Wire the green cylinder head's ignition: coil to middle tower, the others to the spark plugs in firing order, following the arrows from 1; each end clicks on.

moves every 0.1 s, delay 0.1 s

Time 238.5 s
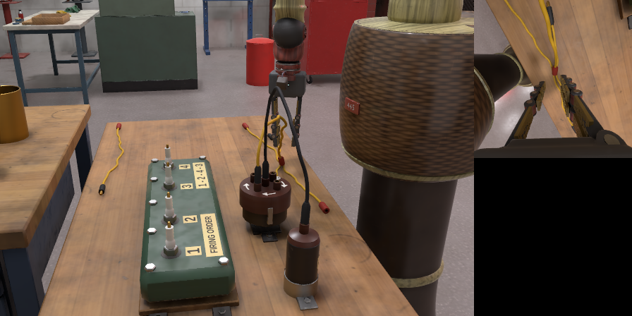C524 R531610541500600496402501522034e542437542

hold
hold
hold
hold
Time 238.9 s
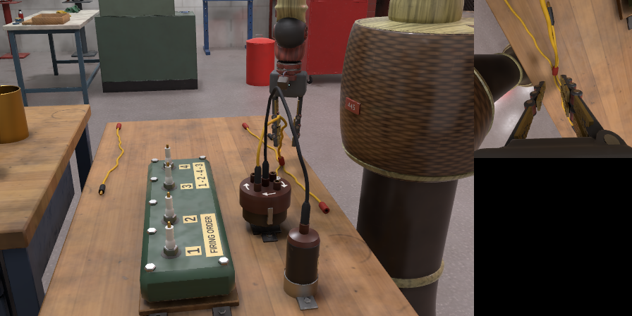C524 R531610541499600496402500522034e542437542

hold
R501499498
hold
R501499498
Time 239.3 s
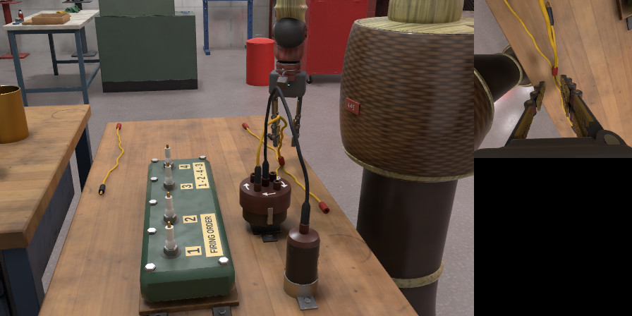C524 R530610541499600496402500522034e542437541

hold
hold
R499504496497502501500
R496510492494504502500
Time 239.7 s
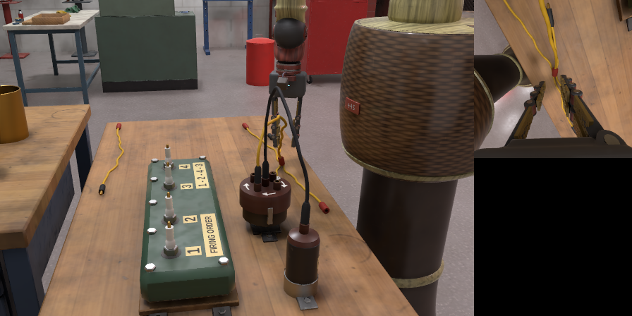C524 R530610540499600496402500522034e542437541

R496516490491505502500
R496519491491506502500
R498518494494504502500
R499515496
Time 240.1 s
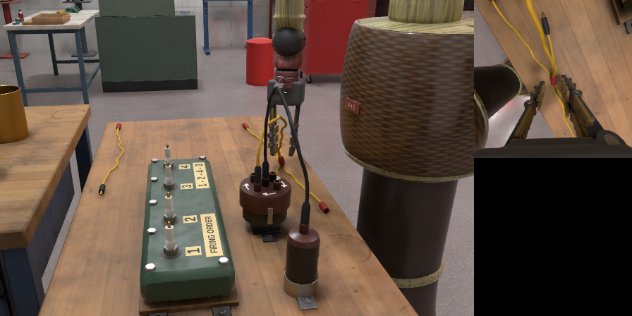C524 R528617537497599486404501528034e540444545

R501510497499500501500
R502507498
hold
hold
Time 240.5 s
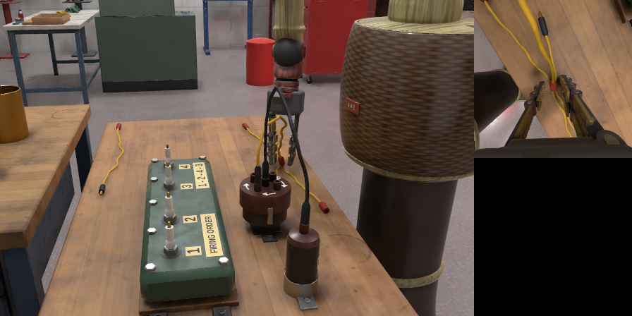C524 R528622535495599483404500529034e541450545

hold
R501499499
R501499499500500500466
R501497499
R501496500
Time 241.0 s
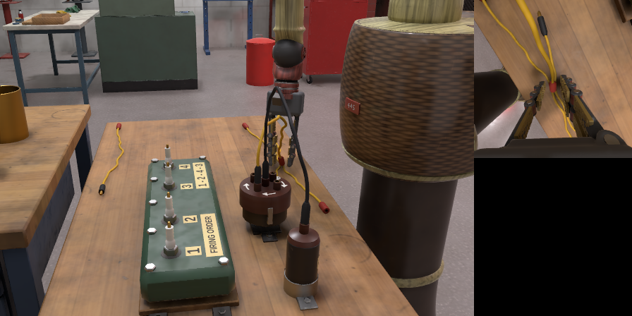C524 R528623535495599483404500530034e541450545

R501496500
hold
hold
hold
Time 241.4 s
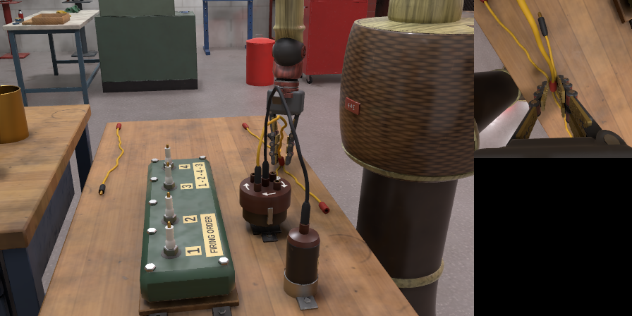C524 R528622535495599483404500529016e541450545

hold
R500488499
R498477498
R492464495498501502500
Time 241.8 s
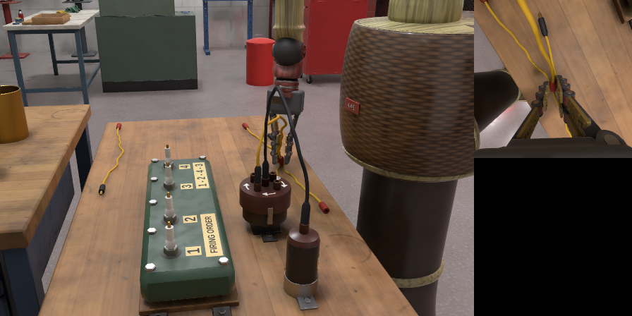C524 R528621535495599483404500530015e541448545

R486457491494502503500
R471456484488504506500
R460460477483505508500
R452466472479506509500
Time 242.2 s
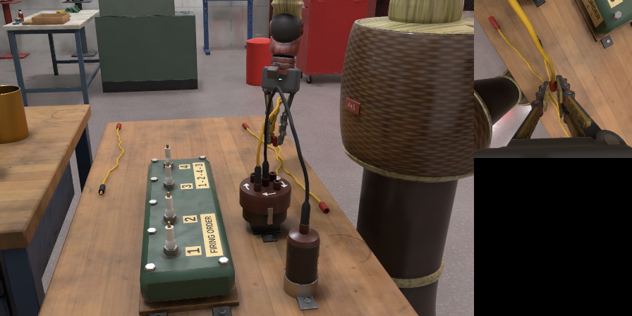C524 R521604532489597477405498533014e542434545

R449469469477506509500
R447472469476506510500
R446474470476505510500
R445476472478504509500
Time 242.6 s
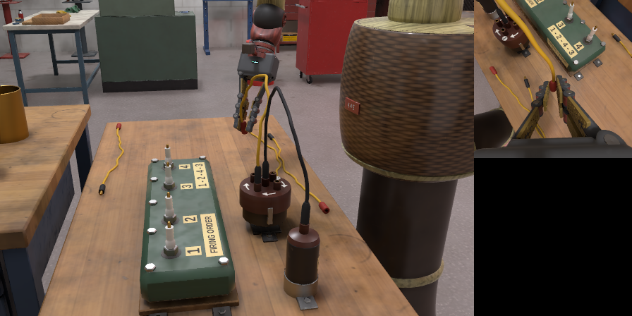C524 R500592520476584451409497541014e538432548

R444478473481503507500
R444482472487502505500
R445487471
R452495472498501501500
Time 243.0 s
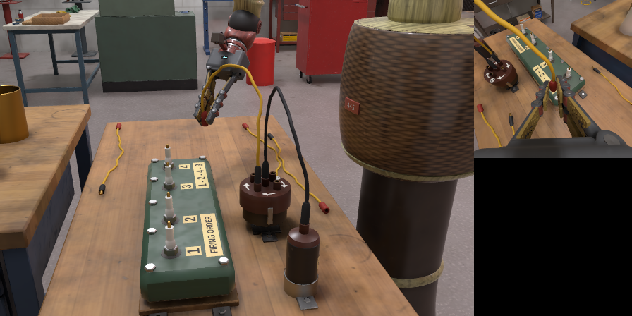C524 R477584509466566433411500545014e531438548

R462503475
R476510482
R487512488
R496508494
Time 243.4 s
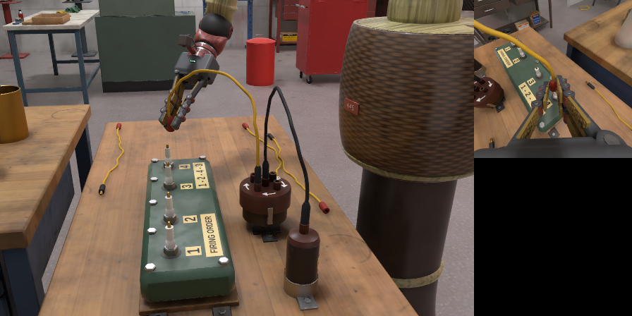C524 R461585498466565432411501545014e524442541

hold
hold
hold
hold
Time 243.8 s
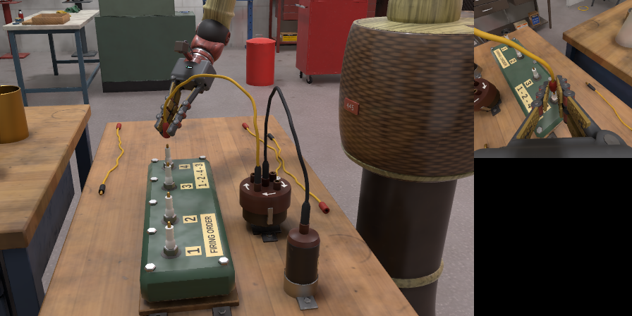C524 R459587497465565432411500546014e523445540

hold
R500505500
R500510501500500501500
R501510501
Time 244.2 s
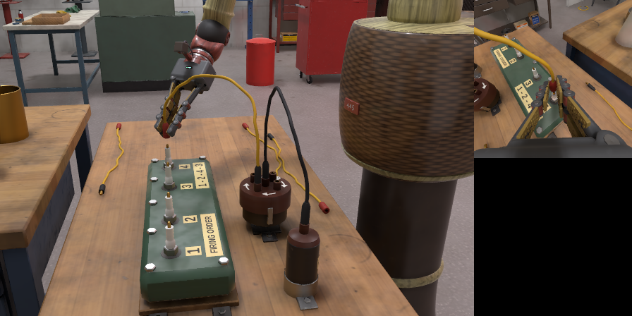C524 R459588497465565432411500546014e522446540

R502507500
R502505499
R502506499
R502509499
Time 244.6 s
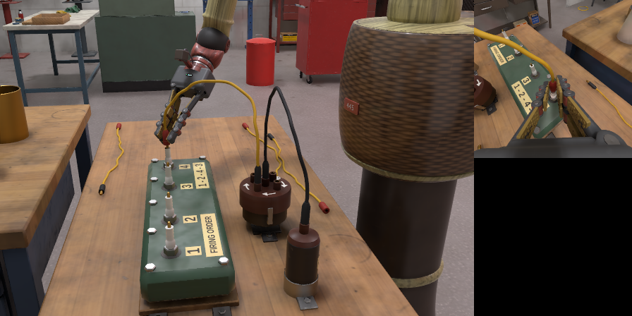C524 R459592497465564432411500546014e521449540

R501513498
R500518498
R500522498
R501521498
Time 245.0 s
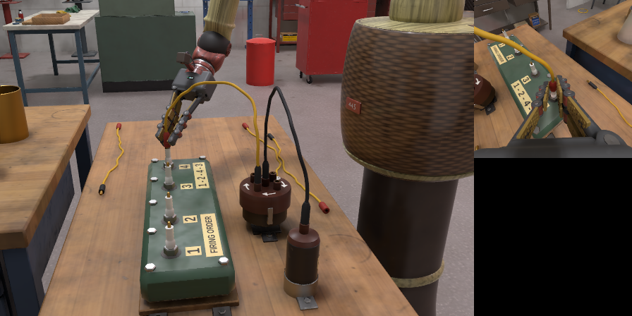C524 R459594498465562430411499545014e520454541

R501518498
hold
hold
R501508498
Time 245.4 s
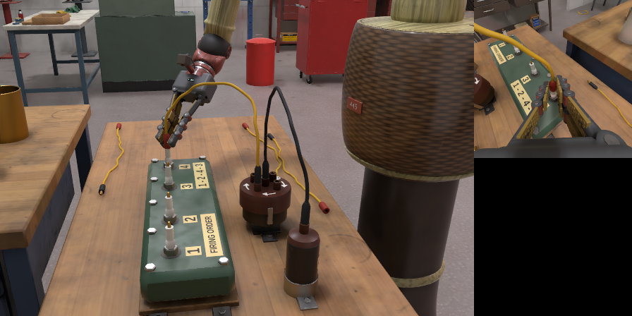C524 R459594498464562430411499545014e520454541

R501499498
R501496498
hold
hold
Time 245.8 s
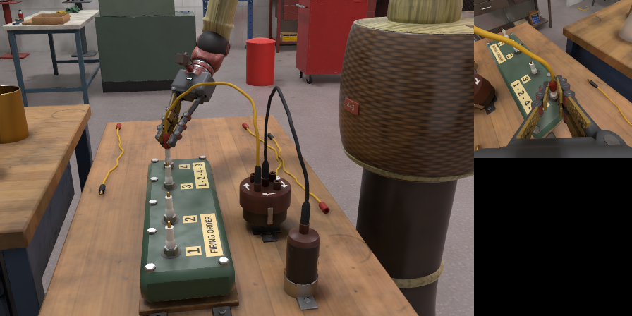C524 R459594498465564432411500545014e520452541

hold
R501497499500500500513
hold
hold
hold
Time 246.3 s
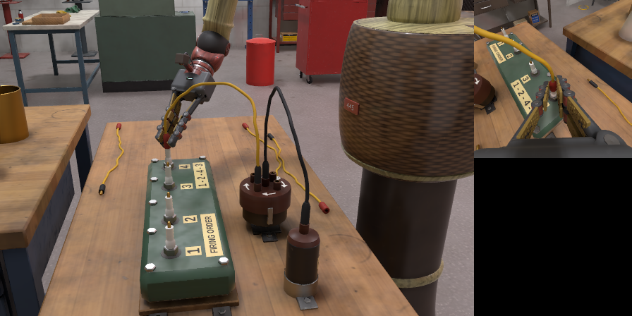C524 R459594498465565432411500545014e521451540

hold
hold
hold
R501498499
hold
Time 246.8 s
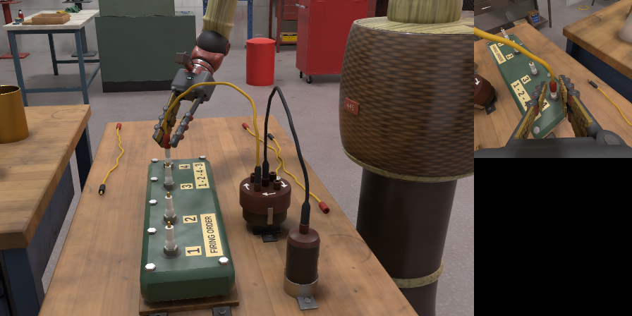C524 R459594497465564432411500545028e521451540

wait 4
R502498500
hold
hold
hold
R507495507
R514492517500501499500
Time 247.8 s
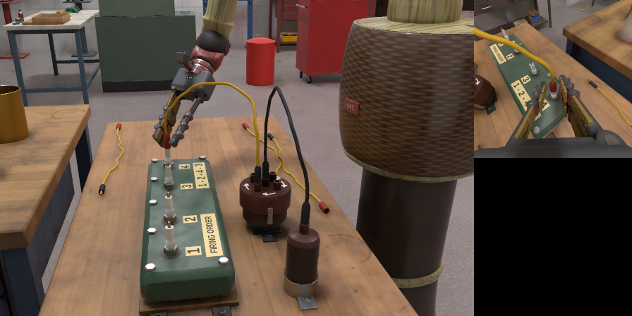C524 R459593497465564432411500545028e521451540

R526491527498507492500
R537493531496513484507
R549499525494520476500
R556504515494525470500
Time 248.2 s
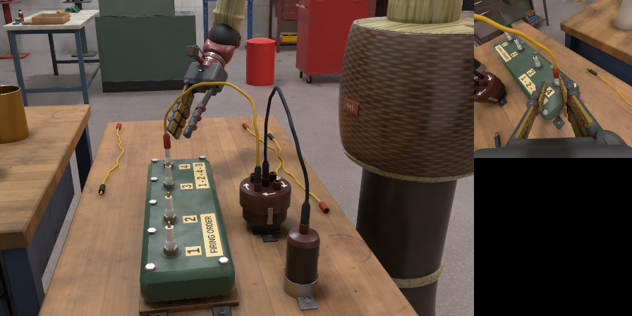C524 R468591507466566433416511553027e524445547

R558508501494528467500
R554507492495528467500
R552506485496529467500
R549504483498530468500
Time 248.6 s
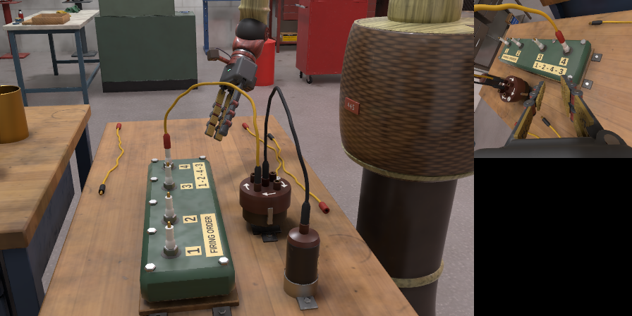C524 R491594510473574439454546576034e527439549

R549503480499530469500
R547502479500531470500
R546501477502532471500
R546501476503533471500
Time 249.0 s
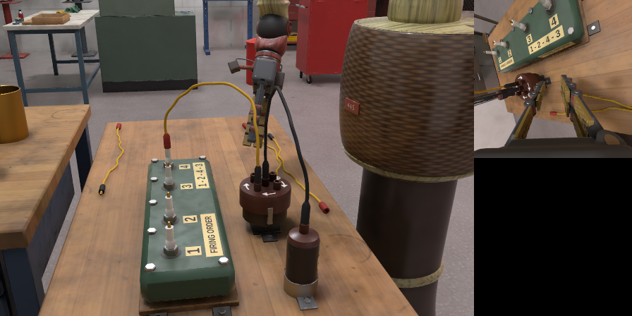C524 R510596503482583447513555582035e527434539

R547502474505533473500
R549503473506534474500
R551504470508534475500
R551507469509534477500
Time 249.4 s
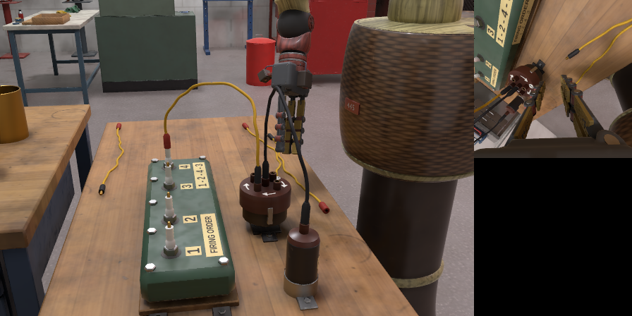C524 R529597492493591459568534565034e528430520

R542514471508530482500
R532521476507524486500
R518523485505516491500
R507519492503510494500
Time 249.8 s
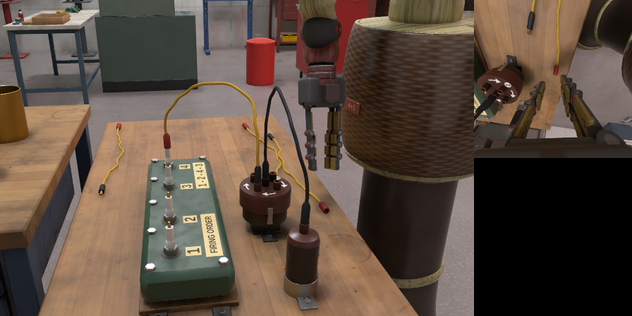C524 R547603480504596471595506531035e530434495

R502510498501505497500
R501502501
hold
hold
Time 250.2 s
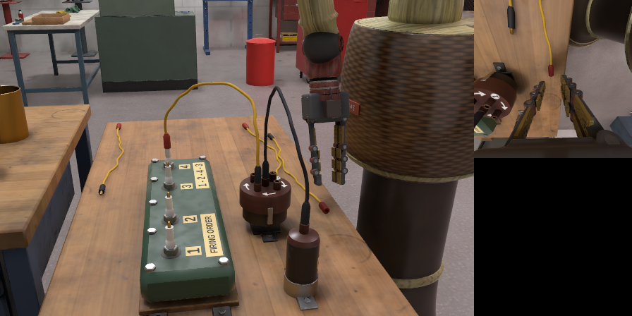C524 R548608477506596474597500522034e529439488

hold
hold
R499499502
hold
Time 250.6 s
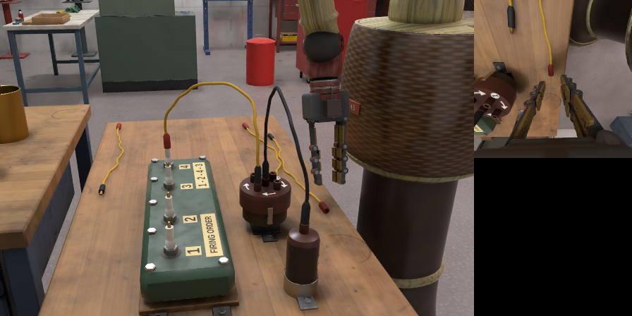C524 R549608477506596473597500523035e529439488

hold
hold
hold
R499507501
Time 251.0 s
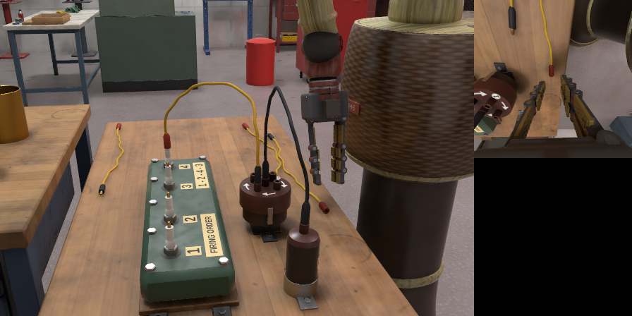C524 R548608477506596473597500523035e529439489

R498516501500501500500
R498524500500502500500
R499526499
R500523499
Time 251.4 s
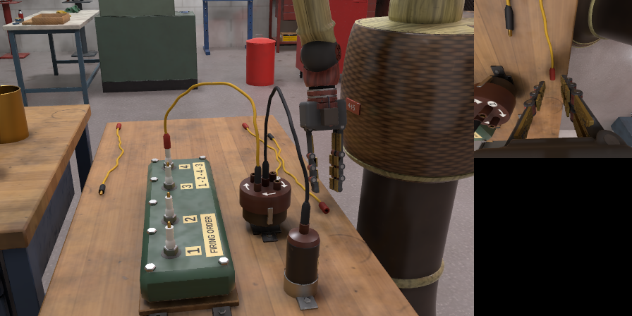C524 R547614477506596473598500521034e526445488

R501518499
R501512500
R502509501
R501504501
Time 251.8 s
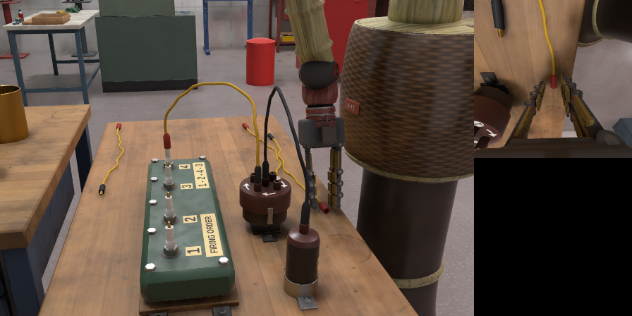C524 R547623476506596473598500521035e524455486

hold
hold
R500500501499501501466
hold
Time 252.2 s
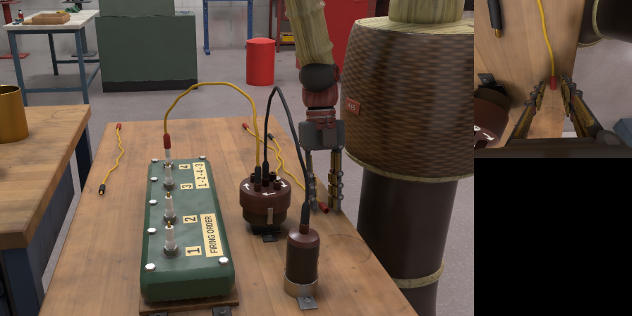C524 R547624476506596474598499521034e524455485

hold
hold
hold
hold
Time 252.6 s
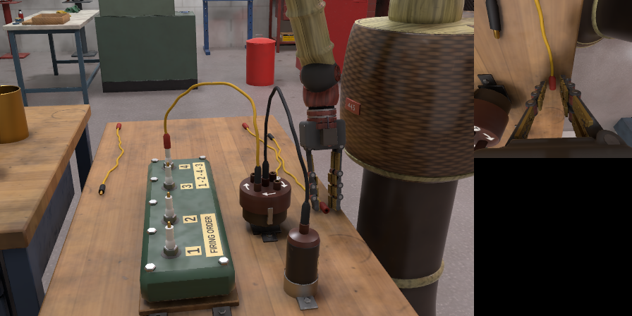C524 R548624477506596473598500520027e524456486

hold
R500499501
hold
hold
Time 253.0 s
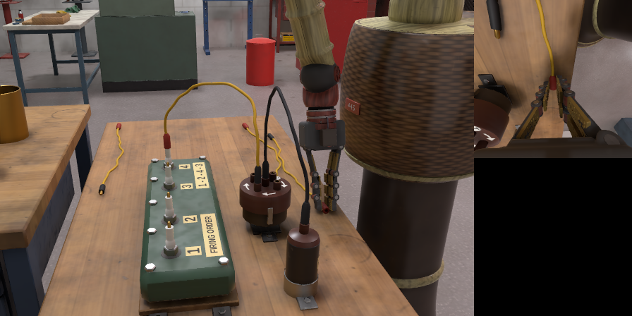C524 R547624476505596473598500520015e524456486

R499489502
R496477505501500501500
R489465513503502501500
R482460522504504502500
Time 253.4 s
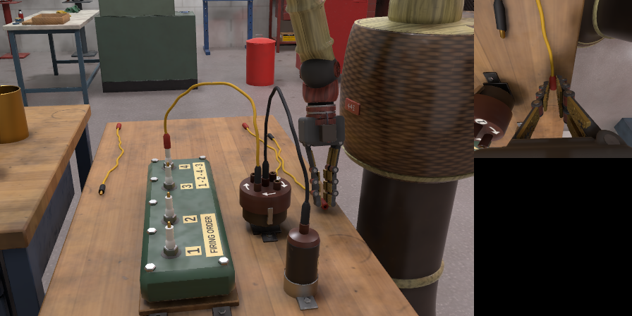C524 R546620477505596473598501520014e525451487

R472460531505505504500
R464463538507507505500
R458467541509507506500
R457472541509507506500e513469530
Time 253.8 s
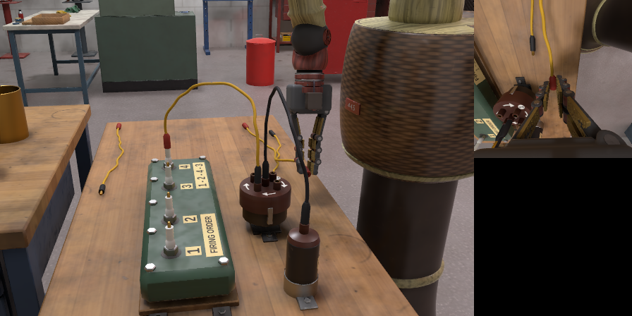C524 R536605488498598479599505513014e528433500

R465480532508505505500e510480520
R474487523507503503500
R479491517506502502500
R480491515506502502500
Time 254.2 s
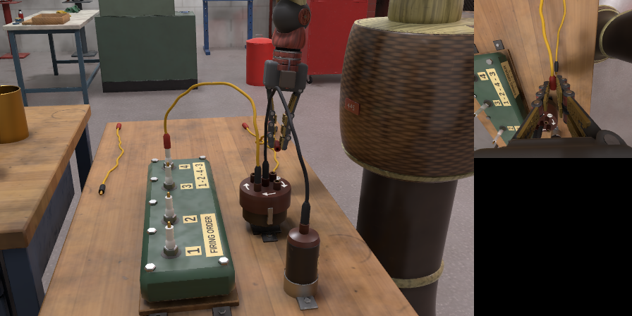C524 R521596501491599490599510507014e532423510

R481491516506502502500
R479491517506502502500
R478490518507502501500
R476490518508502501500e522509506
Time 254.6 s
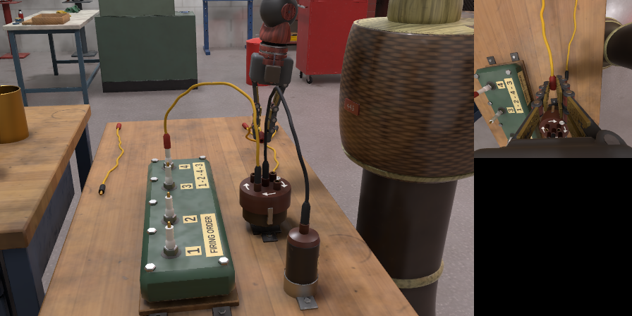C524 R511593508488599499599512505014e549424516

R473490518508502501500e502505501
R464491521510502500500e488505499
R451488526514502499500
R442486528518503499500
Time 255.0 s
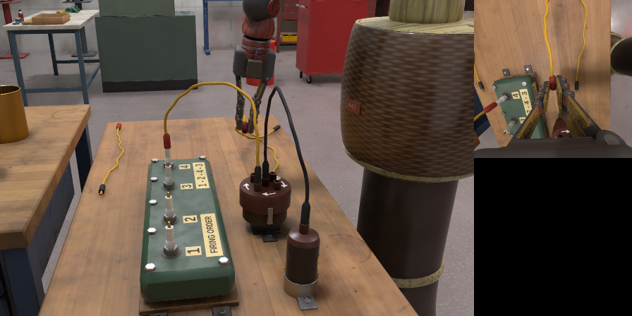C524 R501590515488599509599512504014e548425517

R438485526520503500500
R437487519521502500500
R435487512521501501500
R435488503520500502500
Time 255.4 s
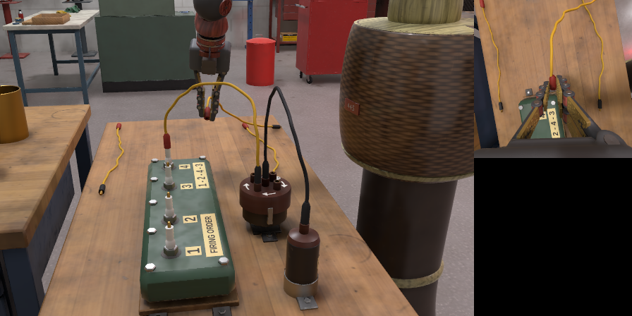C524 R476585525491594534600508502014e539432514

R435488493520500503500
R438488481520499504500
R443488469519498505500
R453489457518496506500
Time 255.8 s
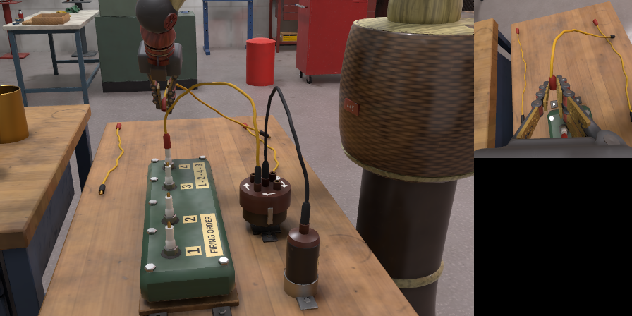C524 R450580523491581558600509504014e526447504

R466490447517495506500
R486492440517494504500
R504495437517493503500
R521499439518492501500
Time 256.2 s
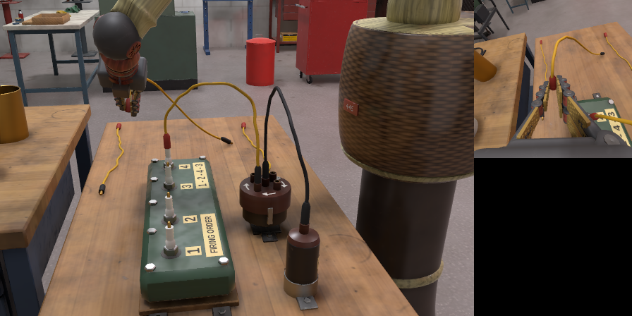C524 R436576503483564575599513511014e521464486

R533502444518492500500
R541507450518491499500
R545510454518491499500
R544516462516492499500
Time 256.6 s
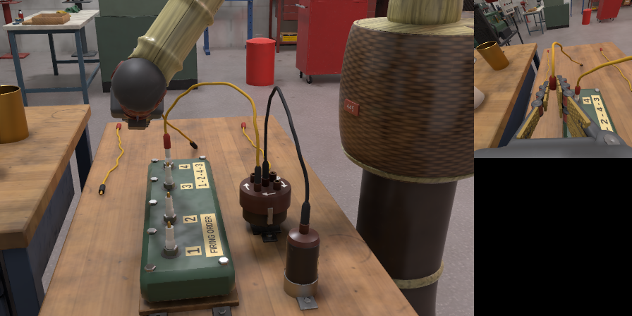C524 R447577479474544586596509525014e528476468

R538520471513493499500
R526521483508495498500
R515519493504497498500
R506513500
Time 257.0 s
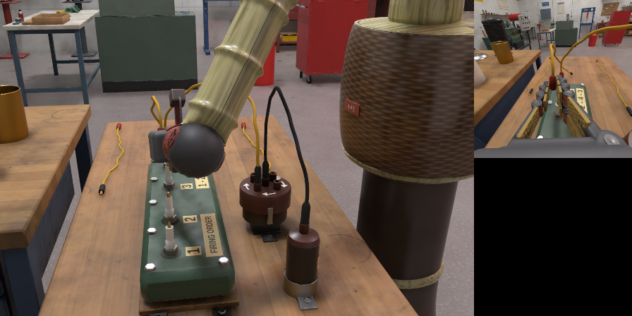C524 R463585465466527590593501535014e537489456

Re503517501
hold
hold
hold
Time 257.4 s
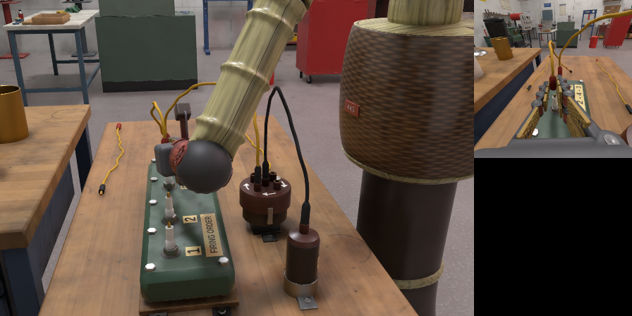C524 R464589465465527590593500536014e539493456

hold
hold
R501498502
hold
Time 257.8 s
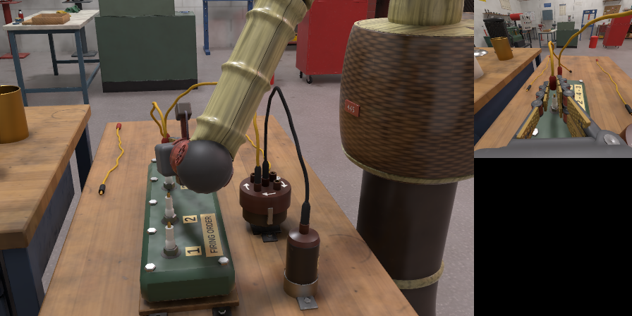C524 R464589465465527590593500536014e539493456

hold
hold
R501504502
R502510503
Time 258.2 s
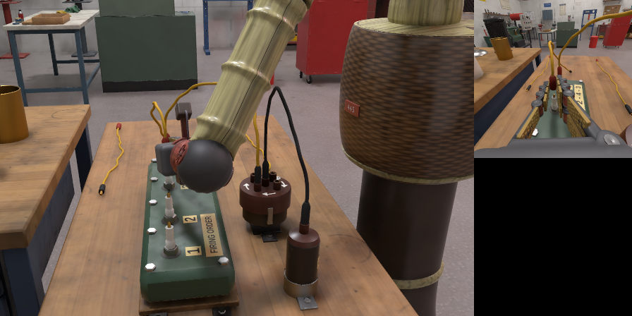C524 R464589465465527590593500536014e539493456

R502511503501500500500
R501508502
R501505502
R502505502
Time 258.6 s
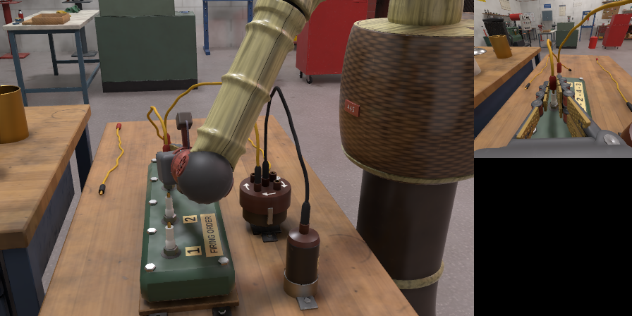C524 R465593465465526590593500536014e538497456

R501508502
R501513503
R501517503
R501521503498499499500
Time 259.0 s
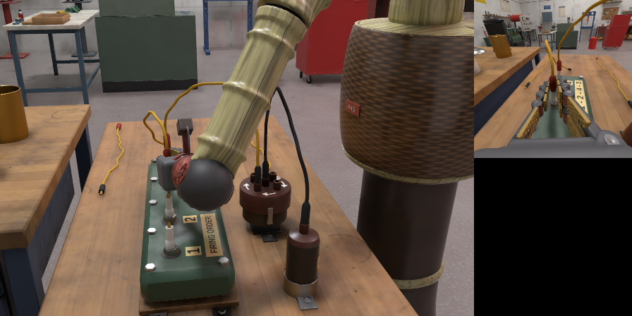C524 R465595465465525590593500536014e538501456

R501520503
hold
hold
R501506503
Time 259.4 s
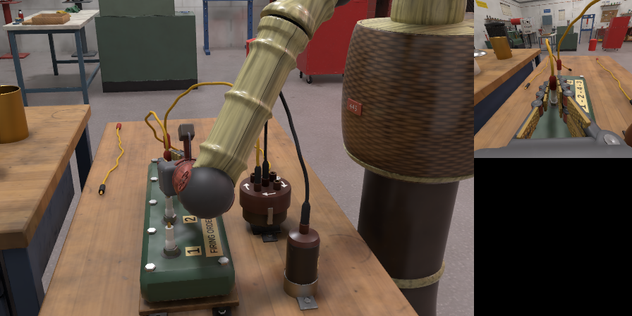C524 R465596465465523591593501536014e538506455

R501497503
R501495503
hold
hold
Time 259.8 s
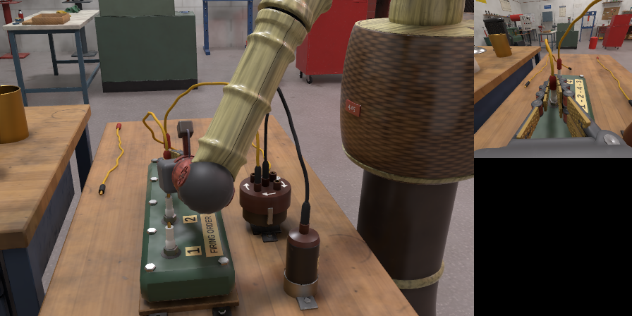C524 R465596465465526590593500536014e538501456

hold
hold
hold
R501496502500500500513
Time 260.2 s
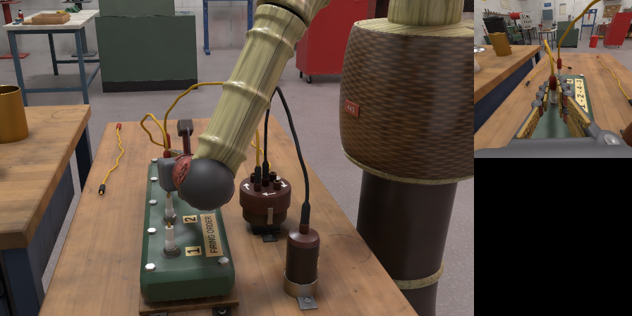C524 R465596465465527590593500536014e539499456

hold
hold
hold
hold
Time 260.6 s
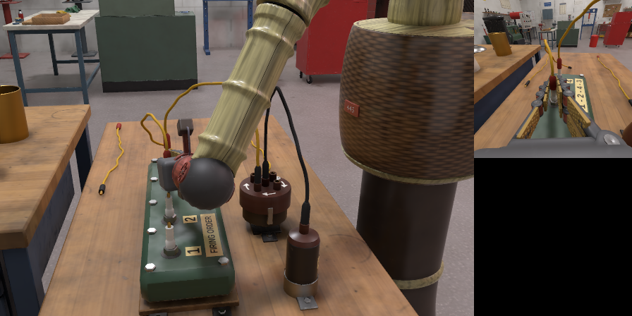C524 R465596465465527590593500536015e539499456

hold
hold
hold
hold
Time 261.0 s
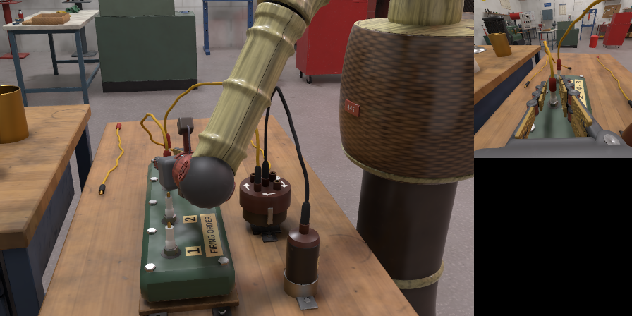C524 R465595466465527590593500536027e538499456

hold
hold
hold
R504493493
R507486483
